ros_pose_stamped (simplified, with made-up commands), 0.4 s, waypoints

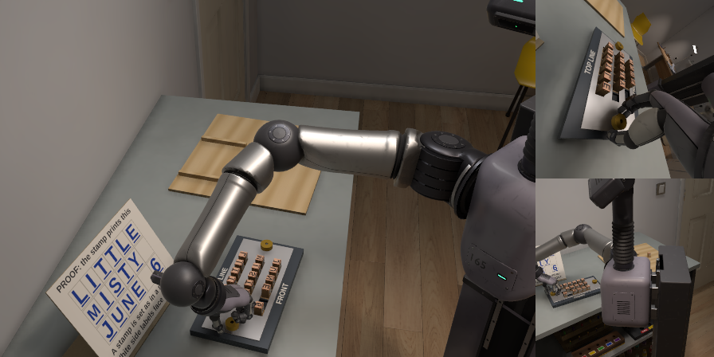R 429 -302 37, 0 1 -100, -100 -1 0, 32, tips 13 17 104, 20 61 105, 6 62 106, -8 34 55. Base. Camera 857 315 935, -51 -61 -61, -77 64 0
pose: {position: {x: 0.4292, y: -0.3016, z: 0.0366}, orientation: {x: -0.711, y: 0.704, z: 0.001, w: 0.003}}
gripper: {position: 0.0320}
thumb: {thumb_x: 0.0127, thumb_y: 0.0171, thumb_z: 0.1043}
index: {index_x: 0.0199, index_y: 0.0614, index_z: 0.1050}
middle: {middle_x: 0.0057, middle_y: 0.0620, middle_z: 0.1057}
ring: {ring_x: -0.0081, ring_y: 0.0340, ring_z: 0.0552}
base: {forward: 0.0000, left: 0.0000, turn_left: 0.000}

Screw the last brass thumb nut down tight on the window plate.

pose: {position: {x: 0.4272, y: -0.3010, z: 0.0371}, orientation: {x: -0.812, y: 0.584, z: -0.002, w: 0.001}}
gripper: {position: 0.0313}
thumb: {thumb_x: 0.0120, thumb_y: 0.0177, thumb_z: 0.1044}
index: {index_x: 0.0198, index_y: 0.0613, index_z: 0.1057}
middle: {middle_x: 0.0058, middle_y: 0.0619, middle_z: 0.1057}
ring: {ring_x: -0.0082, ring_y: 0.0341, ring_z: 0.0547}
base: {forward: -0.0001, left: -0.0001, turn_left: 0.000}
